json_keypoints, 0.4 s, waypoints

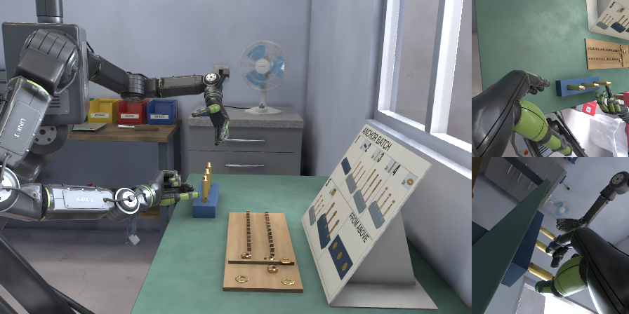R 363 -133 70, 99 10 -1, -10 99 3, 39, tips 15 15 127, 22 82 128, 7 56 116, -10 40 66, -21 39 59. L 466 183 189, -65 -67 -36, -68 31 66, 96, tips 15 12 123, 21 -106 124, 4 -106 125, -13 -107 122, -28 -104 102. Base. Camera 186 -1312 441, 24 94 -23, 97 -24 2
{"right": {"points": [243.9, -145.6, 71.0, 366.3, -162.7, 68.9, 360.2, -104.0, 70.5], "thumb": [14.7, 15.1, 126.6], "index": [22.3, 82.3, 128.3], "middle": [6.7, 56.0, 115.7], "ring": [-9.8, 40.0, 65.7], "little": [-21.5, 38.8, 59.4]}, "left": {"points": [544.2, 263.5, 232.2, 426.6, 200.8, 227.6, 505.9, 165.1, 150.8], "thumb": [15.1, 12.0, 123.1], "index": [21.1, -105.7, 124.2], "middle": [4.0, -106.2, 125.3], "ring": [-12.5, -106.9, 121.6], "little": [-28.1, -104.4, 102.2]}, "base": [0.0, 0.0, 0.000]}

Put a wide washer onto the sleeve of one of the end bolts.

{"right": {"points": [244.0, -145.6, 70.9, 368.0, -178.6, 68.3, 358.8, -88.1, 70.8], "thumb": [15.7, -11.9, 123.6], "index": [15.5, 105.3, 123.9], "middle": [5.8, 41.9, 77.9], "ring": [-9.9, 40.2, 65.2], "little": [-21.3, 38.8, 59.5]}, "left": {"points": [544.2, 263.3, 232.2, 426.6, 200.7, 227.6, 505.9, 165.1, 150.8], "thumb": [15.0, 11.9, 123.1], "index": [21.1, -105.6, 124.2], "middle": [3.9, -106.2, 125.3]}, "base": [0.1, 0.0, 0.000]}
